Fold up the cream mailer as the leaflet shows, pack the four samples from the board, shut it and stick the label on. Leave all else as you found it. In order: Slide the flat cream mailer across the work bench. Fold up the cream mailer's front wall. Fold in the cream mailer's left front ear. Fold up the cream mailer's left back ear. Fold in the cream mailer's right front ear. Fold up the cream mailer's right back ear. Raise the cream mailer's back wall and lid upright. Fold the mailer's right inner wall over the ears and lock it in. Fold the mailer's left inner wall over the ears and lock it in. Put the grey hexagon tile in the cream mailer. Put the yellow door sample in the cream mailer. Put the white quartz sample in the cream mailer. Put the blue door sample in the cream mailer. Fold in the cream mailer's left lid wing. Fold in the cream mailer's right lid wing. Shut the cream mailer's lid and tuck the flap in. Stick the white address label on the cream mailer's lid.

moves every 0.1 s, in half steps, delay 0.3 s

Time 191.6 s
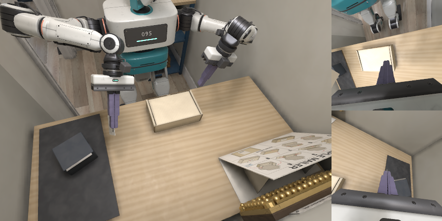C556 R468634323501574433415466461000e395579385 L552643383471595491591530527000e608617442

R560508544497440498500
R558506543492440495500
R558508543489442491500
R556506542487442487500e468538502
R555506541487444483500e468542502
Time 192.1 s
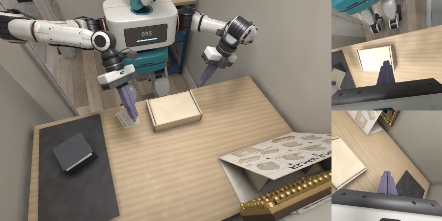C556 R485636335537575445450466420000e387585385 L552643383471595491591530527000e608617442

R555506541488446478500e471550498
R553508540487446475500e477552495 L499502494501500503500
R551506539489446472500 L491512469497498508500
R549506538493450470500 L484522443496498514500
R547506534493454470500 L481528432495500516500
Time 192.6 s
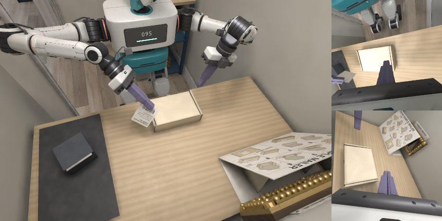C556 R501638347572561466492459409000e379597385 L552643382471595491591531527000e608617442

R545504530495456471500 L483526433495500516500
R549504538498460473500 L483526433495498516500
R560506547500468477500 L481528429493498515500
R549506538501480484500 L486520447495498511500
R522502518 L495508478497500505500
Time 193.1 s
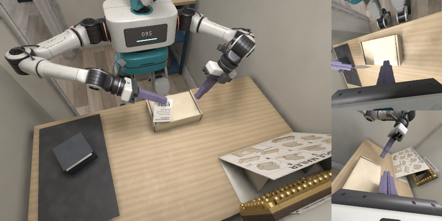C556 R514639357593536500519452414000e379616380 L547649367458590488586543526000e605622436

hold
hold
R500502500
hold
hold
